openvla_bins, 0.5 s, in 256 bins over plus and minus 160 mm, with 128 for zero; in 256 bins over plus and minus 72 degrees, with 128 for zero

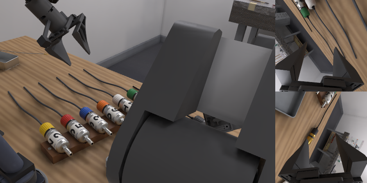R 129 36 612, -7 13 99, -23 -97 11, 75. L -179 -104 808, 57 63 53, -82 39 42, 75. Camera 1267, 8 -85 -51

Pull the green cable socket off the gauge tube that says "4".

108 110 159 135 104 76 232 164 134 128 150 182 159 228
